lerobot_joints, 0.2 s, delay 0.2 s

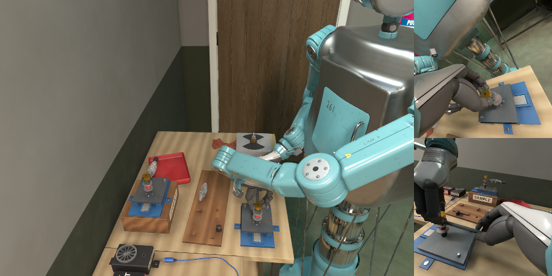R joints -23 32 -38 124 -39 -46 104, 294 -125 86, 34 48 -81, 89 -43 12, 3, tips 15 38 124, 24 57 125, 6 55 126. L joints 62 -2 -87 58 96 -92 -115, 337 -22 107, 0 -1 -100, 99 10 0, 19, tips 16 -30 124, 23 -64 125, 7 -65 125. Torso joints 430. Base. Camera 657 649 825, -20 -82 -53, -97 25 -3
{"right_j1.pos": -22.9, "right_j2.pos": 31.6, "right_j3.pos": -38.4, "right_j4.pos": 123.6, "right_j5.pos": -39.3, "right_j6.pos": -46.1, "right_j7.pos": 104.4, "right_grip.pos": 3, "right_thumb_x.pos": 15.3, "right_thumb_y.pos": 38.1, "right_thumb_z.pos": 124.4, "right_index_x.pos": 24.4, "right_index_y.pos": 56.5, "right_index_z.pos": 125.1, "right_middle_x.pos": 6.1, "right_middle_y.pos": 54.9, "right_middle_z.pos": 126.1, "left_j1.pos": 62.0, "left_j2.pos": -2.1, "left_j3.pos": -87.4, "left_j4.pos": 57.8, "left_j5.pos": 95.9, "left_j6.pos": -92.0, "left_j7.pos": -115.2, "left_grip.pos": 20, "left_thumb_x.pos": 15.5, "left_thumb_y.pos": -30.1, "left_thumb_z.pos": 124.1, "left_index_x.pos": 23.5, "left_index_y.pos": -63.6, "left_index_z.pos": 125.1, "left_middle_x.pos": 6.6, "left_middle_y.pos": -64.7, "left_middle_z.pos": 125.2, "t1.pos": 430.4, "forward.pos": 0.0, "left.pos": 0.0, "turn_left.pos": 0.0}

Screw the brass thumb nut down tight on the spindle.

{"right_j1.pos": -22.9, "right_j2.pos": 31.5, "right_j3.pos": -38.4, "right_j4.pos": 123.4, "right_j5.pos": -39.4, "right_j6.pos": -46.0, "right_j7.pos": 104.4, "right_grip.pos": 1, "right_thumb_x.pos": 16.3, "right_thumb_y.pos": 47.8, "right_thumb_z.pos": 121.1, "right_index_x.pos": 23.4, "right_index_y.pos": 52.3, "right_index_z.pos": 123.8, "right_middle_x.pos": 5.8, "right_middle_y.pos": 49.5, "right_middle_z.pos": 123.6, "left_j1.pos": 59.0, "left_j2.pos": 8.2, "left_j3.pos": -84.1, "left_j4.pos": 70.9, "left_j5.pos": 95.8, "left_j6.pos": -77.8, "left_j7.pos": -90.2, "left_grip.pos": 24, "left_thumb_x.pos": 15.5, "left_thumb_y.pos": -27.6, "left_thumb_z.pos": 124.3, "left_index_x.pos": 23.7, "left_index_y.pos": -65.3, "left_index_z.pos": 125.1, "left_middle_x.pos": 6.6, "left_middle_y.pos": -66.0, "left_middle_z.pos": 125.1, "t1.pos": 431.2, "forward.pos": 0.0, "left.pos": 0.0, "turn_left.pos": 0.0}
